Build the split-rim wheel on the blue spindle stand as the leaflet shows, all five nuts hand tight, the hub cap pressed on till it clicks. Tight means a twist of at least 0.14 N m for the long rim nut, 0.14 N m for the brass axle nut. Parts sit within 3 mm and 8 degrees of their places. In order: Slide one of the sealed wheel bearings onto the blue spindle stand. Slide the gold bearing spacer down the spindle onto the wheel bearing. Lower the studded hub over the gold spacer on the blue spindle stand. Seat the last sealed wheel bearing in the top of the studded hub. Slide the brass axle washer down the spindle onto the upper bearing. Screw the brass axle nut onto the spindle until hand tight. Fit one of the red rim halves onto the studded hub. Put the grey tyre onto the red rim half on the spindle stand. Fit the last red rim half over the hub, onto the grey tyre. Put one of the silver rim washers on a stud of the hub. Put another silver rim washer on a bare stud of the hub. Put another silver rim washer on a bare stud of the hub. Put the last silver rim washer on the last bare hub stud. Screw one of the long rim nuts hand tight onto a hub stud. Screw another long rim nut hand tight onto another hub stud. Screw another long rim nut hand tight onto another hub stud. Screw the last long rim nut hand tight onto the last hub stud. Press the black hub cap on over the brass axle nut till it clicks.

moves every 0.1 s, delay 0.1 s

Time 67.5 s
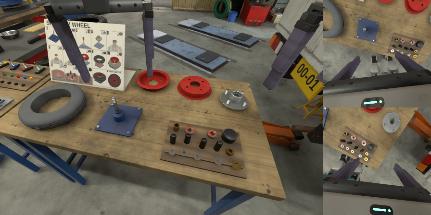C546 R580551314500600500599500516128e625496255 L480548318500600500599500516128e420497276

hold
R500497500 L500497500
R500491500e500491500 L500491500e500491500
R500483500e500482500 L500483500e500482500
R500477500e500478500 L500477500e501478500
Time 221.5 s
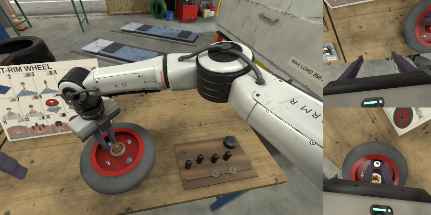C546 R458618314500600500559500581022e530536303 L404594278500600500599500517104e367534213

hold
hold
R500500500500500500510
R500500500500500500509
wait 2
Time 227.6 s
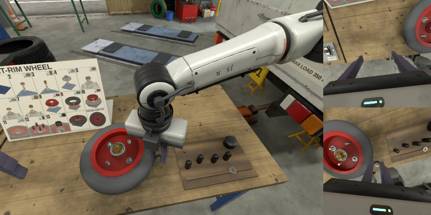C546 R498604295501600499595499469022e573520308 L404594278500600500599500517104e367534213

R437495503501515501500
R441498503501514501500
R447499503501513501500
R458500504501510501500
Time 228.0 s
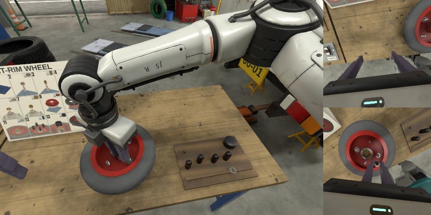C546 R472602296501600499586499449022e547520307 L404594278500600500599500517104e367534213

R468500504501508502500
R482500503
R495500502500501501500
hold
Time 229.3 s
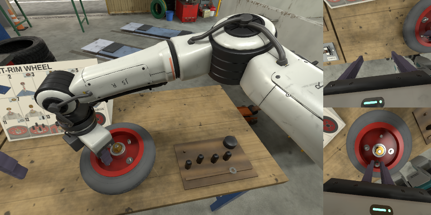C546 R460611297500600499581500441022e533527303 L404594278500600500599500517104e367534213

R499507500
R500506500
R500506500
R500508500
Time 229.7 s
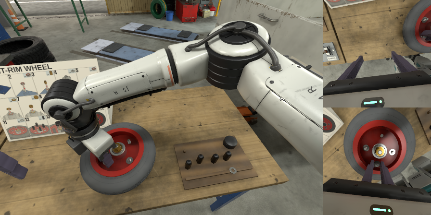C546 R460614297500600499581500441022e533529303 L404594278500600500599500517104e367534213

R500509500
R500507501
R500505501
R500503500
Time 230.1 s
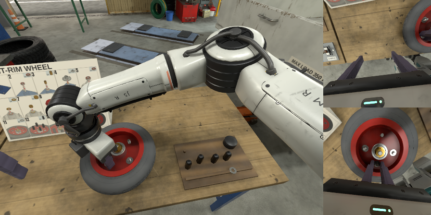C546 R460618297500600499581500441022e532531303 L404594278500600500599500517104e367534213

hold
hold
R500500500500500500510
R500500500500500500508
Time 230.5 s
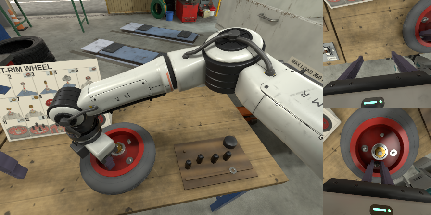C546 R460619297500600500581500441022e532531303 L404594278500600500599500517104e367534213

hold
hold
R500499500
R500490500e499491499
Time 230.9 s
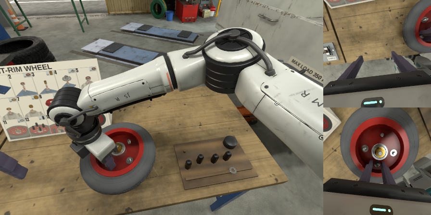C546 R460619297500600500581500441030e532531303 L404594278500600500599500517104e367534213

R501480500500500500505
R503470500
R509466500
R528473500
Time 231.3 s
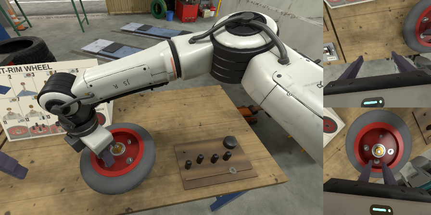C546 R461609297500600500581500441035e534526303 L404594278500600500599500517104e367534213

R547484500
R557493501
R560499500
R560503500
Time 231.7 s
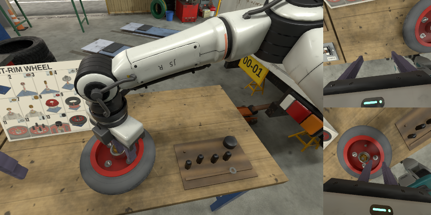C546 R482602297499600500581501441035e551519307 L404594278500600500599500517104e367534213

R559507500e555497499
R560511500
R559513500
R558514499
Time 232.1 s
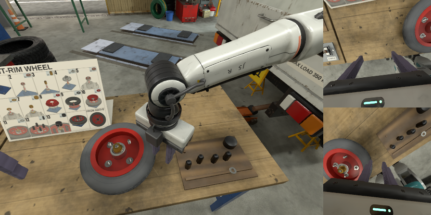C546 R508606297499600500581501441035e577518307 L404594278501600500599499517104e367534213

R559515499
R559515500e555508475
R558515500
R558514500
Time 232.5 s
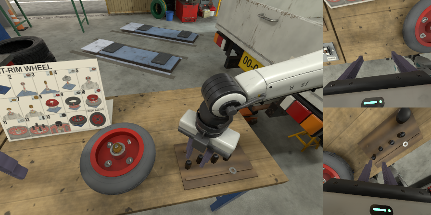C546 R534612296499600500581501441035e603522298 L404594278501600500599499517104e367534213

R557514500
R553513499
R547512499
R538510500
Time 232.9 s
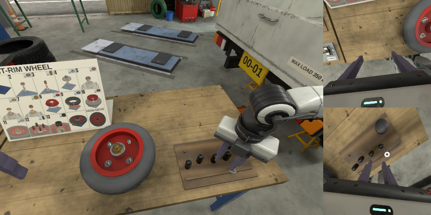C546 R558618296499600500581501441035e626530279 L404594278501600500599499517104e367534213

R529508500
R516504500
hold
R500500501
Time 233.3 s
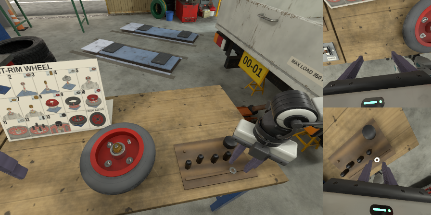C546 R568620296499600500581500441035e634534265 L404594278500600500599500517104e367534213

hold
hold
hold
R500509500
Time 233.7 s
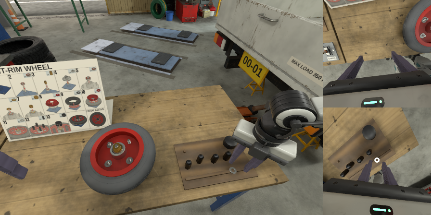C546 R568621296500600500581500441035e634534266 L404594278500600500599500517104e367534213

R500518500
R500522500
R499522500
R499517500
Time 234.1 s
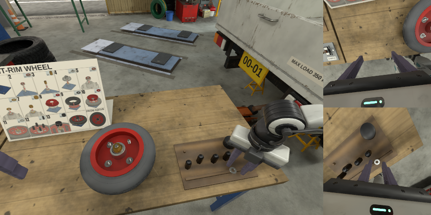C546 R568628296500600500581500441035e633535268 L404594278500600500599500517104e367534213

R500512500
hold
R500502500
R500500500
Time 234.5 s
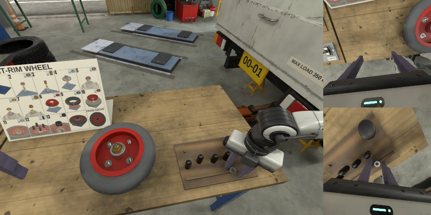C546 R568633296500600500581500441035e632537270 L404594278500600500599500517104e367534213

R500500500500500500477
hold
hold
hold
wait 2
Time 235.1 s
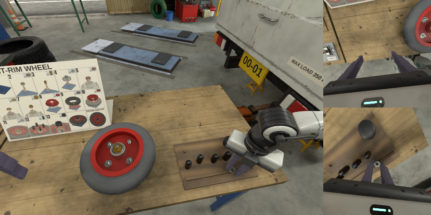C546 R568633296500600500581500441023e632537270 L404594278500600500599500517104e367534213

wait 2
R500490500
R499480500
R495471501
R488467503
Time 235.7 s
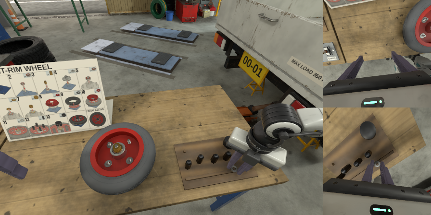C546 R567628296500600500581500441023e633536268 L404594278500600500599500517104e367534213

R471471506
R455479510
R446484512
R443487512
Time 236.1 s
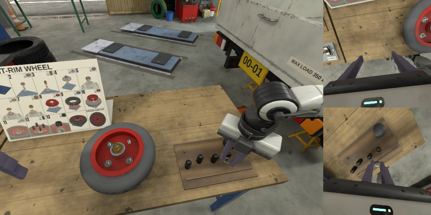C546 R555616299501600500581499441023e625531280 L404594278500600500599500517104e367534213

R443488512
R444489512
R444489512e447492528
R443488513e446492523
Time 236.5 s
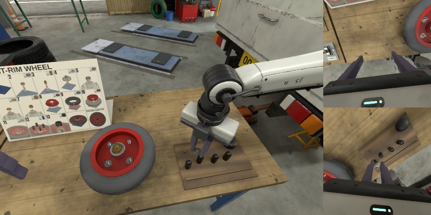C546 R530610304501600499581499441023e603526299 L404594278500600500599500517104e367534213

R443488513501501501500e447494518
R444489512e447495513
R444490512
R444492513
